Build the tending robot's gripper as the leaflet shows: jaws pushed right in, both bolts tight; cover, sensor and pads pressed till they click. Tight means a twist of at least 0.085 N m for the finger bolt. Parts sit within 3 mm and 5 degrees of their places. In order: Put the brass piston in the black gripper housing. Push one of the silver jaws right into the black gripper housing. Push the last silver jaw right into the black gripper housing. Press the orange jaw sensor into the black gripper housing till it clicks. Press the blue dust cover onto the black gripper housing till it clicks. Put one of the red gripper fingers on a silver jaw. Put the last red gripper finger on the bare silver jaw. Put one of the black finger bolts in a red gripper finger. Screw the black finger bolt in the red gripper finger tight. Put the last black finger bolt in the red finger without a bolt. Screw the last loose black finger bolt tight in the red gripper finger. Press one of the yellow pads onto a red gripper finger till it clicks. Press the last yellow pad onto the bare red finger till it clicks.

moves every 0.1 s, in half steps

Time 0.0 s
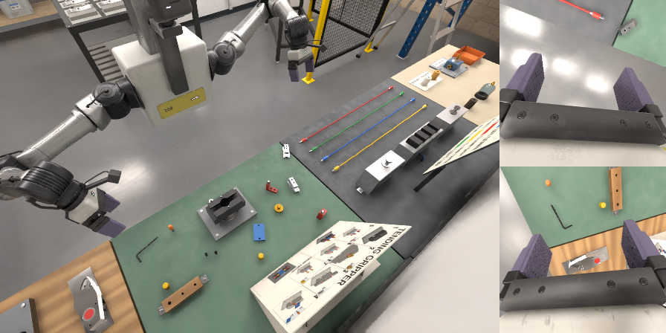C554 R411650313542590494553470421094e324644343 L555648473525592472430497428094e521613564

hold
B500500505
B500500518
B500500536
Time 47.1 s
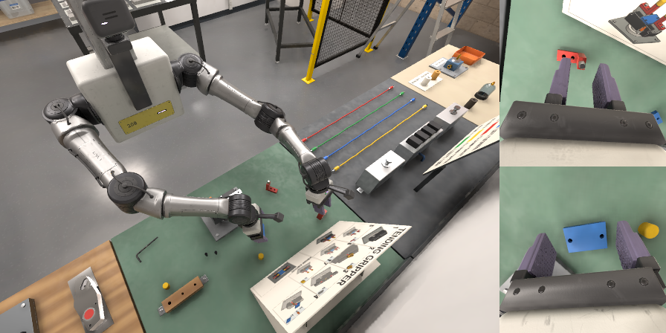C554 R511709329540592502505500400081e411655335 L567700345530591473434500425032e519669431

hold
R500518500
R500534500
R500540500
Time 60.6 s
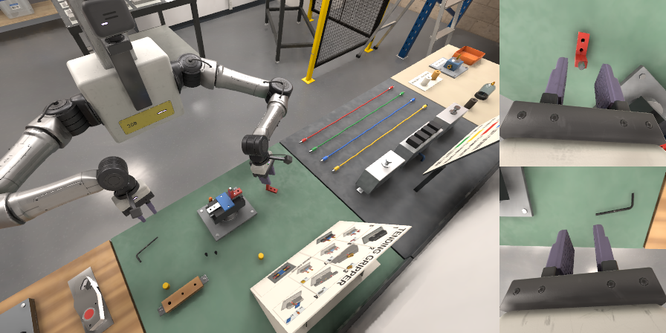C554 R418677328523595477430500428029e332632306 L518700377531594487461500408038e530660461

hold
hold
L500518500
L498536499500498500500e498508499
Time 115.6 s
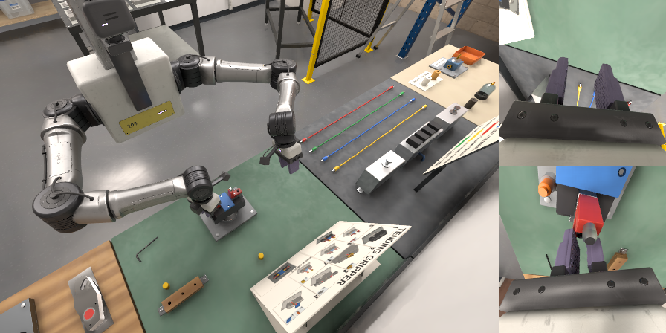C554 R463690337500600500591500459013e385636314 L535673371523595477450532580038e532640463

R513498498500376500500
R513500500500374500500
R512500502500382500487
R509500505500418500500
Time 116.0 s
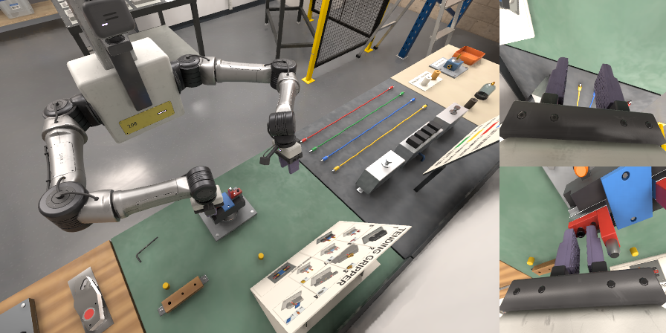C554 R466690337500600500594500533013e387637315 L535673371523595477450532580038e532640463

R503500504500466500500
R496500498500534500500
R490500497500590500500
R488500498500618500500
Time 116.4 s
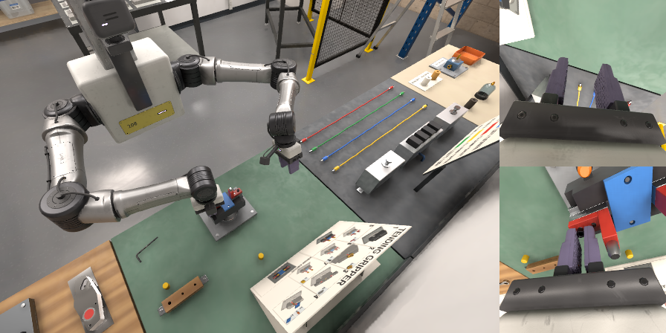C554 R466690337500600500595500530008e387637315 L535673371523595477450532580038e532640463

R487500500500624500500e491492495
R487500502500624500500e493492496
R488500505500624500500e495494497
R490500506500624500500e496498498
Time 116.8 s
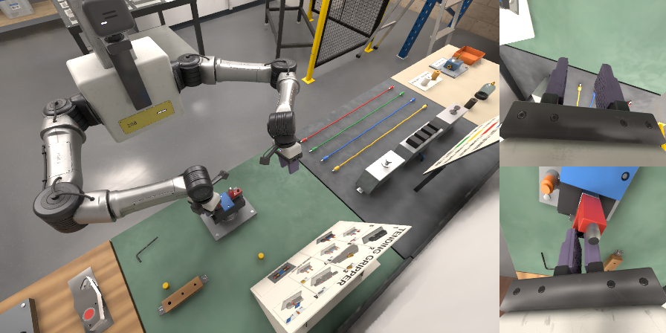C554 R463690338500600500584500446008e385636314 L535673371523595477450532580038e532639463

R493500510500624500500e498496499
R494500511500624500500e500494500
R496500512500624500500e502494501
R500500513500624500500e504498502
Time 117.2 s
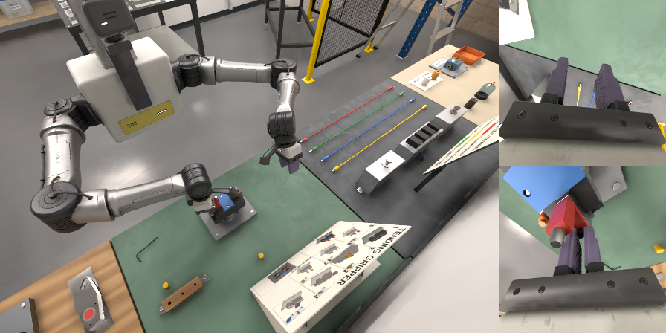C554 R462690340500600500512500401008e384635314 L535673371523595477450532580038e532639463

R502500513500624500500e505496503
R505500512500624500500e507494504
R506500510500616500514
R506500505500582500505
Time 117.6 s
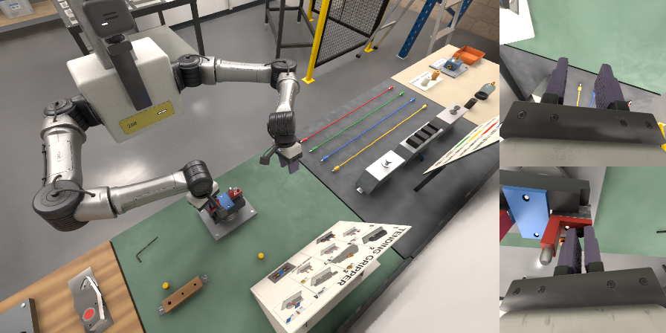C554 R462690342500600500433500426008e386634315 L535673371523595477450532580038e532639463

R504500502501542498500
R502500501501514498500
R500502500500504500500
hold
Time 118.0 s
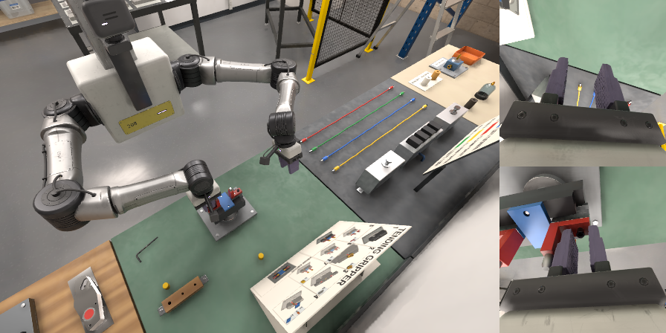C554 R463690343500600500420500440014e386634315 L535673371523595477450532580038e532639463

R500500500
hold
hold
R497500496500450500500
R493500492500402500500
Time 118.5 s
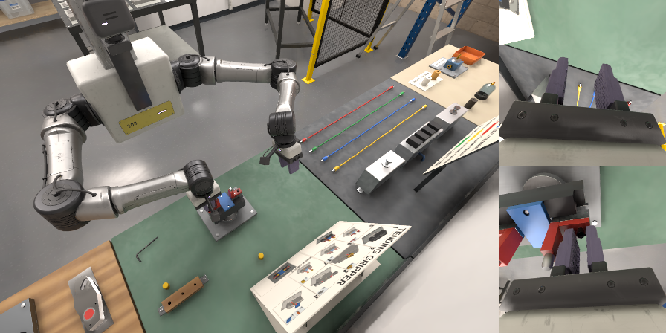C554 R463690342500600500427500432013e386634315 L535673371523595477450532580038e532639463

R492500489500378500500
R495500488500376500500
R499500488500376500500
R502500488500376500500
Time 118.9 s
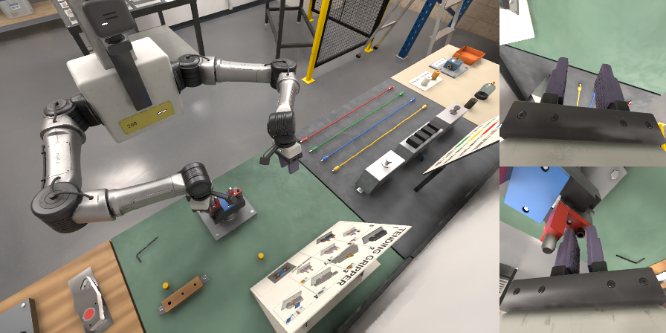C554 R462690340500600500494500400013e384636314 L535673371523595477450532580038e532639463

R504500488500376500500
R506500488500376500500
R507500490500376500500e504496502
R511500492500378500500
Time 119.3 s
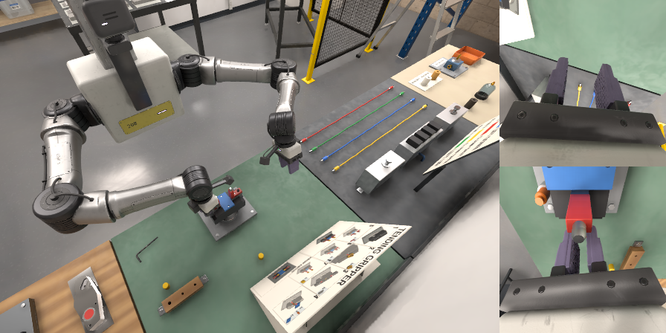C554 R463690338500600500580500440013e385636314 L535673371523595477450532580038e532639463

R512500495500376500500
R513500498500376500500
R512500502500376500500
R512500504498384499487
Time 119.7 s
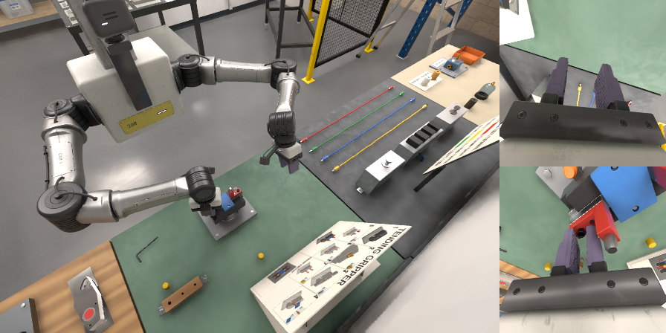C554 R465690337500600500597500523013e387637315 L535673371523595477450532580038e532639463

R510500503498418499500
hold
R496500498500534500500
R490500497500590500500
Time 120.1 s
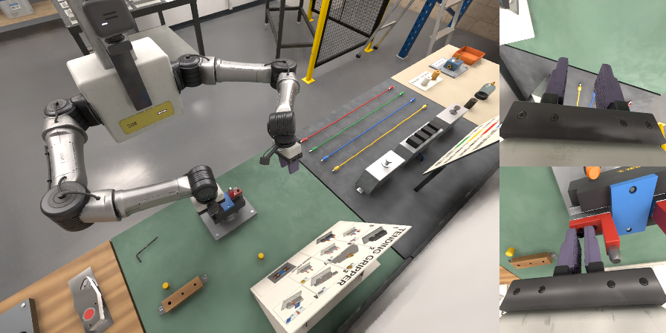C554 R466690338500600500588500548009e388637315 L535673371523595477450532580038e532639463

R488500498500618500500
R487500500500624500500e491494495
R487500502500624500500e488490496
R488500505500624500500 Le500498500
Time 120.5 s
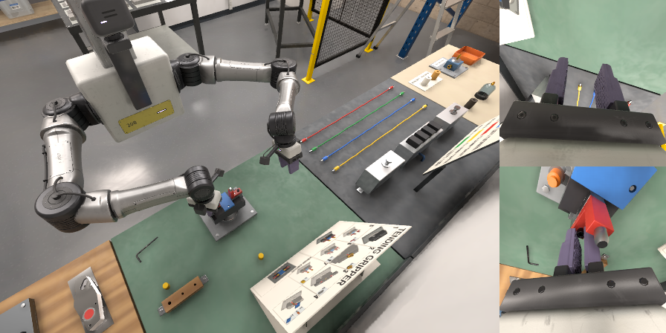C554 R464690337500600500594500465008e386636314 L535673371523594476450532580038e532639463

R490500506500624500500
R491500509500624500500
R494500511501624498500
R498500512501624498500
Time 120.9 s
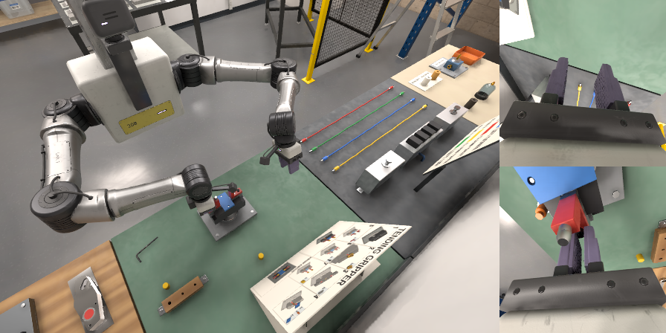C554 R462690339500600500543500410008e384635314 L535673371523595477450532580038e532639463

R500500513500622500500
R502500513500624500500
R505500512500624500500
R508500511500618500514
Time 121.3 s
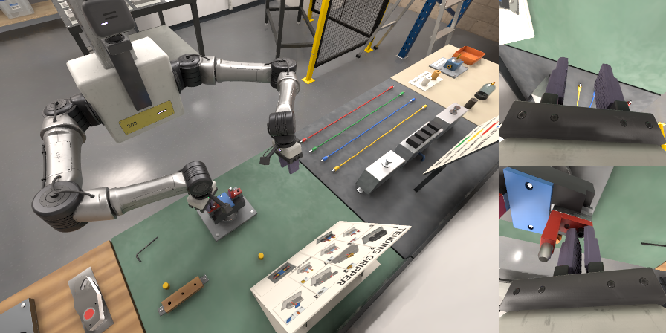C554 R462690342500600500449500414008e386635315 L535673371523595477450532580038e532639463

R505500507500582500505
R504500502501534498500
R497500496501466498500
R493500492500410500500
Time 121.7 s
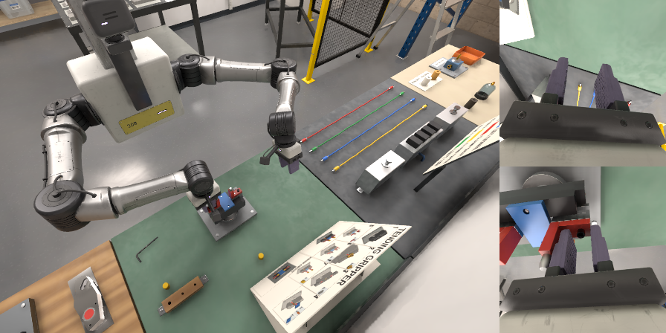C554 R463690342500600500428500431019e386635315 L535673371523595477450532580038e532639463

R494500490500382500500
R495498488500376500500
R498500487500376500500
R500500487500376500500e500494500
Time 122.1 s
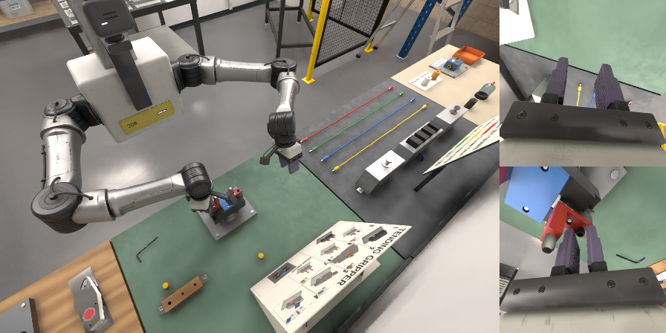C554 R462689340500600500494500400013e384636314 L535673371523595477450532580038e532639463

R504500488500376500500e502496501
R508498489500376500500
R509500491500376500500
R511500492500376500500
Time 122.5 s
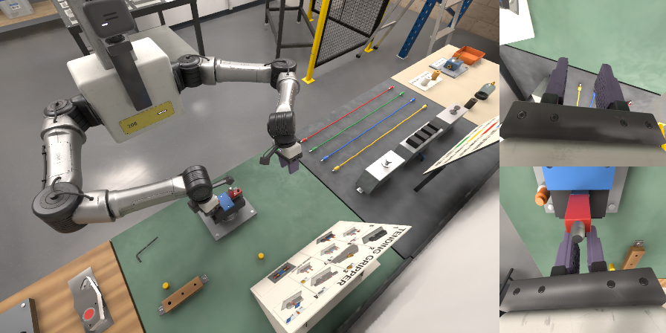C554 R463689338500600500580500439013e385636314 L535673371523595477450532580038e532639463

R512500495498376499500
R513500498500376500500
R512500502500376500500
R512500504500382500487
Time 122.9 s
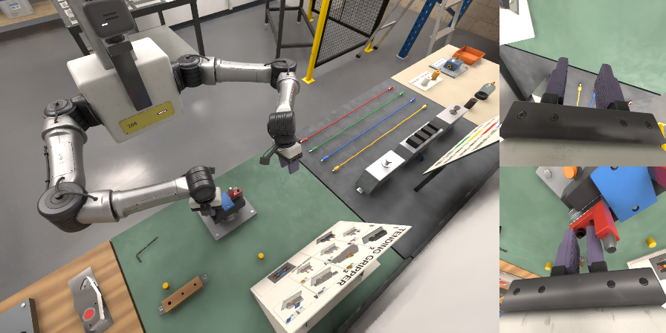C554 R465690337500600500599500512013e387637315 L535673371523595477450532580038e532639463

R508500502500418500500
R504500500500458500500
R502500501500486500500
R500500500500496500500
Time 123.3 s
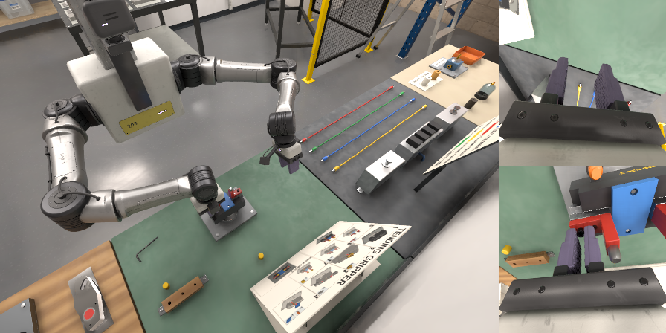C554 R466690338500600500581500558009e388638316 L535673371523595477450532580038e532639463

hold
R500500500
hold
hold
R496500498500548500500
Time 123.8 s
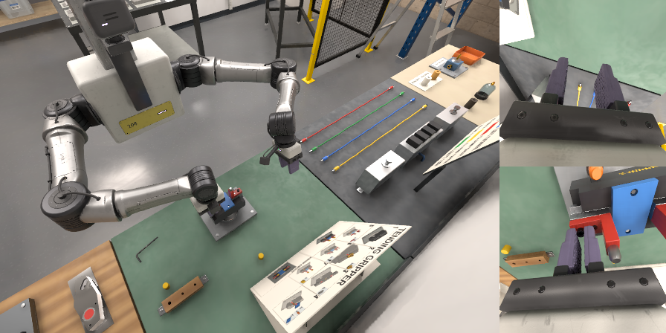C554 R466690338500600500582500557009e388638316 L535673371523595477450532580038e532639463

R490500497500598500500e493492496
R486500497500622500500e489492494
R487500500500624500500e491494495
R487500502500624500500e491498495
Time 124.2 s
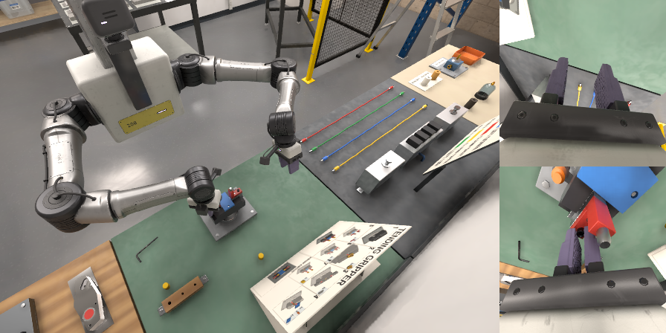C554 R464690337500600500597500476009e386637315 L535673371523595477450532580038e532639463

R488500505500624500500e490494497
R489500508500622500500
R491500509500624500500
R494500511500624500500
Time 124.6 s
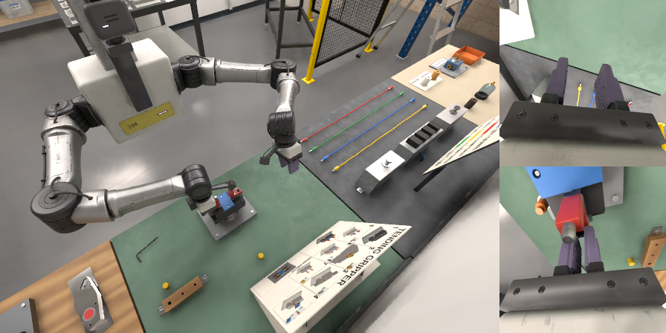C554 R462690339500600500544500410009e384636314 L535673371523594477450532580038e532640463

R498500512500624500500
R500500513500624500500
R502500513500624500500
R507500513500624500500
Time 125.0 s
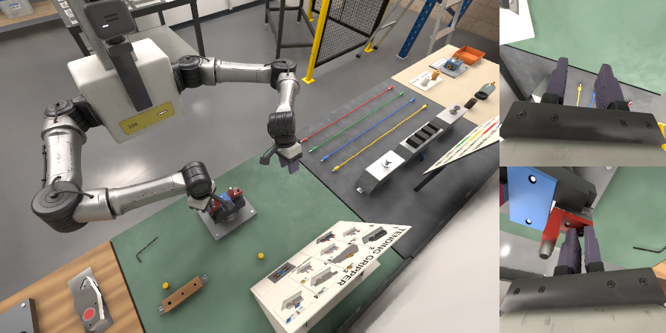C554 R462690341500600500459500409009e385635314 L535673371523595477450532580038e532640463

R508500511500616500515
R505500507500582500504
hold
R497500496500468500500
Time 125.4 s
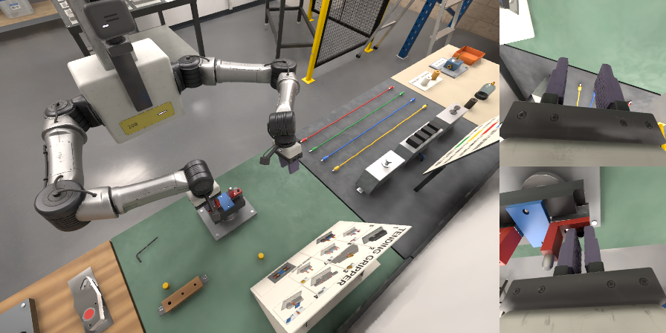C554 R463690343500600500422500437009e386635315 L535673371523595477450532580038e532640463

R495500493500410500500e495496497
R495500488500382500500
R496500487500376500500
R498502487500376500500
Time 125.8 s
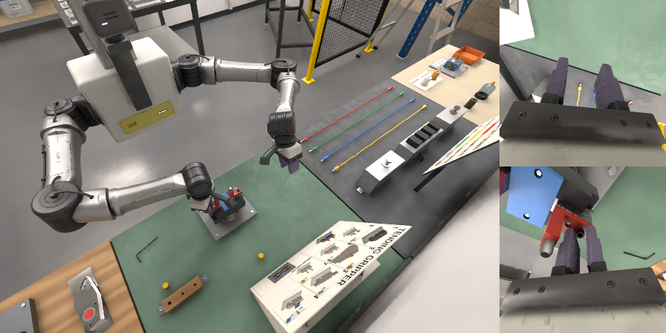C554 R462690340500600500494500400013e385635314 L535673371523595477450532580038e532639463

R499500488500376500500
R504500488500376500500
R506500488500376500500
R509500491500376500500
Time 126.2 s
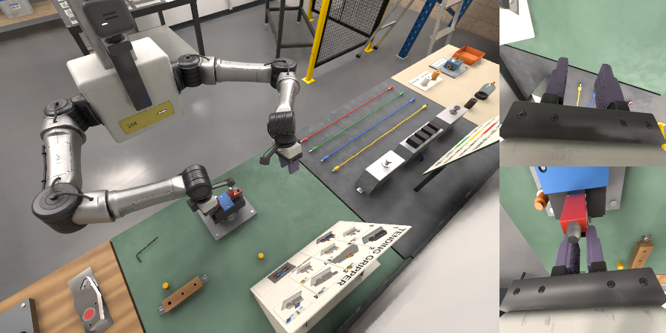C554 R463690338500600500573500431013e384636314 L535673371523595477450532580038e532639463

R511500492500376500500
R513500496500376500500
R513500498500376500500
R512498502500376500500
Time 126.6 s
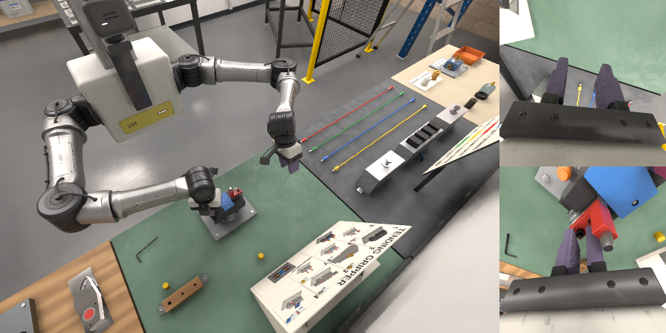C554 R465690337500600500599500512013e386637315 L535673371523595477450532580038e532639463

R512498502500382500487
R508500502500418500500e507496504
hold
R496500500500534500500
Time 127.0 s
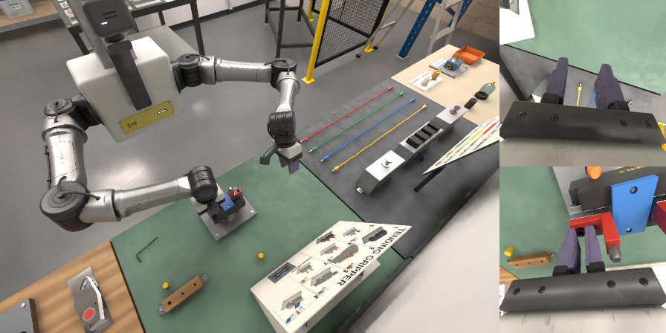C554 R466690337500600500583500556010e388637316 L535673371523594477450532580038e532639463

R490500497500590500500
R488500498500618500500
R487500500500624500500
R487500502500624500500
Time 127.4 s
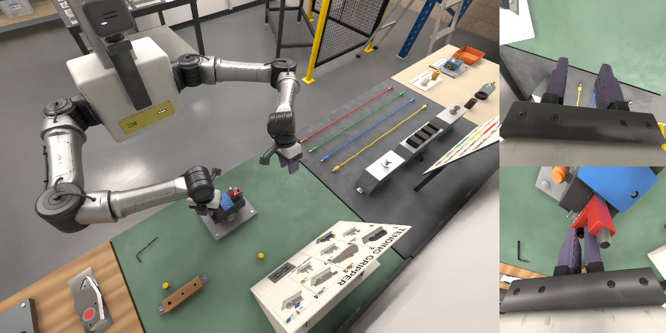C554 R464690337500600500599500487009e386637315 L535673371523595477450532580038e532639463

R488500505500624500500e495492497
R491500509500624500500e498492499
R493500510500624500500e500492500
R494500511500624500500
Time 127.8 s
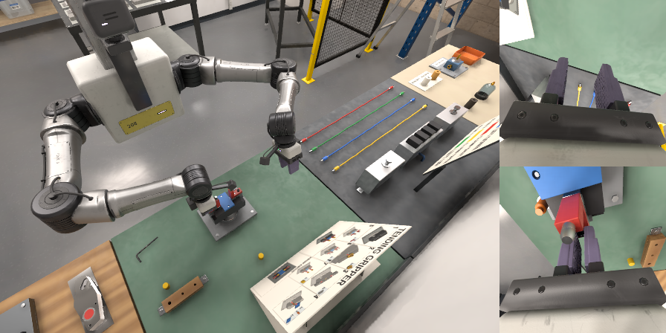C554 R462690339500600500544500410009e384636314 L535673371523595477450532580038e532639463

R496500512500624500500
R500500513500624500500
R502500513500624500500
R505500512500624500500
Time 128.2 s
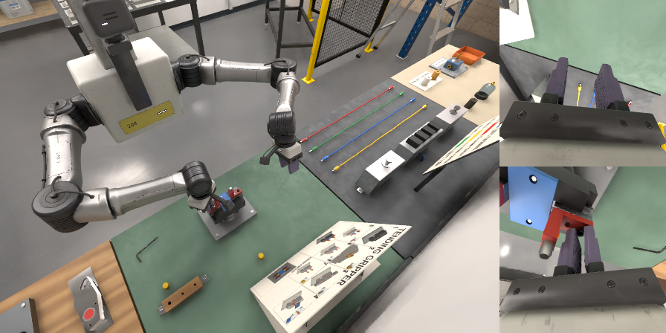C554 R462690341500600500469500405009e385635314 L535673371523595477450532580038e532639463

R507500508500618500515
R506500505500582500504e507492504
R504500502500542500500
R502500501500514500500
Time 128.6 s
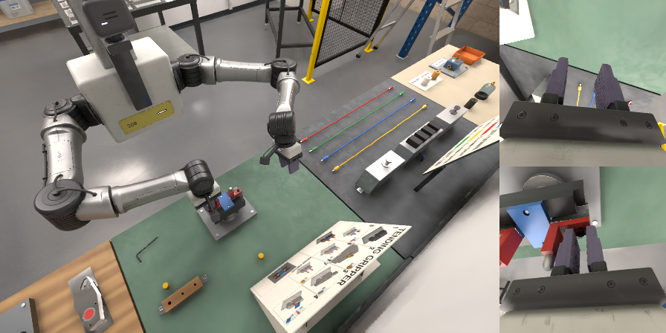C554 R463690343500600500420500440018e387634315 L535673371523595477450532580038e532639463

R500500500
hold
hold
hold
hold
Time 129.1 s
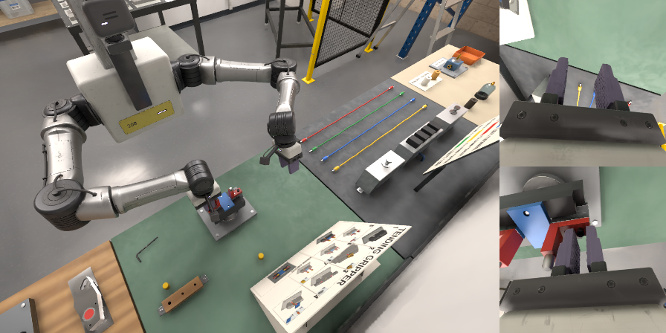C554 R463690343500600500420500440013e387634315 L535673371523595477450532580038e532639463

R497500496500452500500
R493500492500404500500
R492500489500378500500
R495500488500376500500
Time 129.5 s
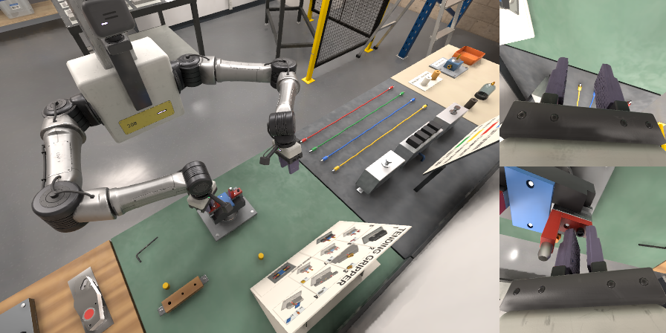C554 R462690341500600500472500404013e385635314 L535673371523595477450532580038e532639463

R498500487500376500500
R500500487500376500500
R505500487500376500500
R508500489500376500500
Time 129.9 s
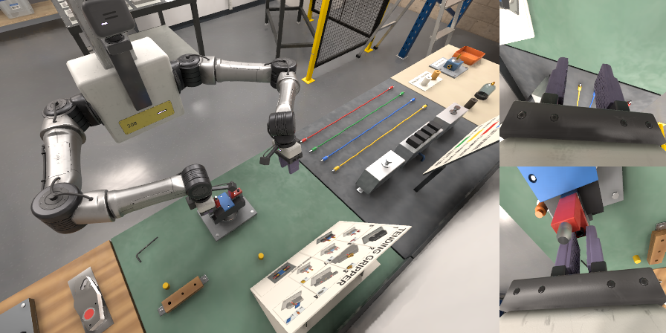C554 R462690338500600500556500417013e384636314 L535673371523595477450532580038e532639463

R509500491500376500500
R510500494500376500500
R512500495500376500500
R513500498500376500500e511494506
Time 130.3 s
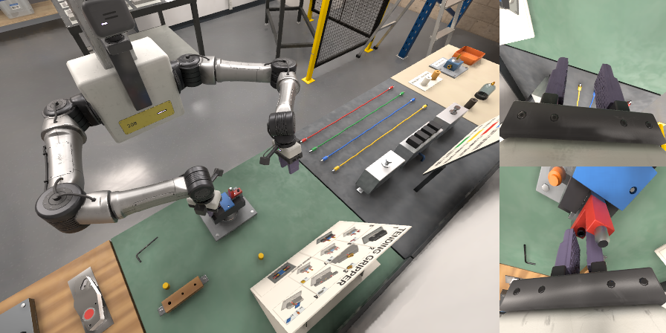C554 R464690337500600500599500490013e386637314 L535673371523595477450532580038e532639463

R513500500500376500500
R512498502500382500487
R508498502500416500500
R504500502500466500500
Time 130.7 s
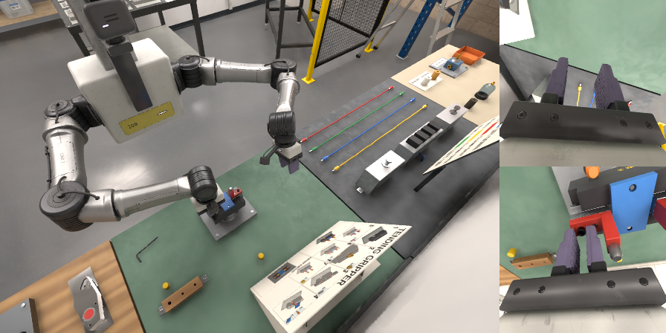C554 R466689337500600500585500553013e388637316 L535673371523594477450532580038e532640463

R496502500500534500500
R490502497500590500500
R488502498500618500500
R487502500500624500500
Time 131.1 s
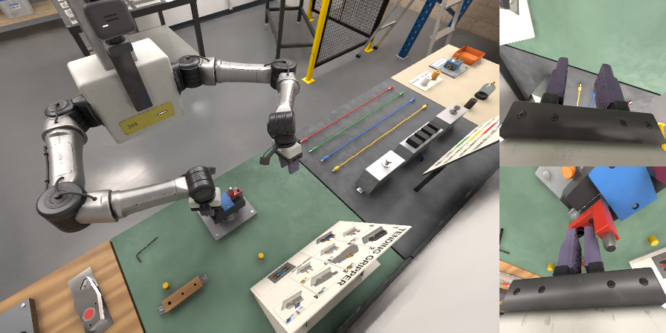C554 R465689337500600500600500498009e386637315 L535673371523595477450532580038e532640463

R487502502500624500500
R488502505500624500500
R491502509500624500500
R493502510500624500500
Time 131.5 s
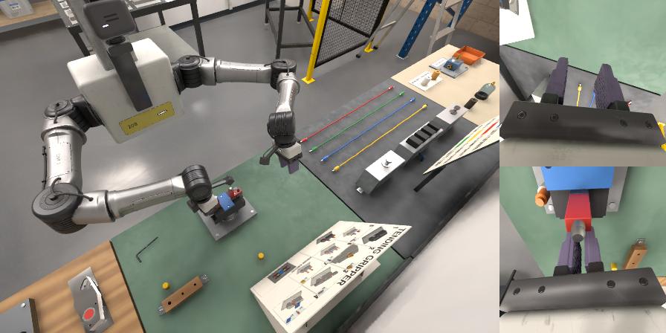C554 R462689338500600500562500422009e384637314 L535673371523595477450532580038e532640463

R496502512500624500500e502488501
R498502512502624501500e502490501
R500502513500624500500
R502502513500624500500
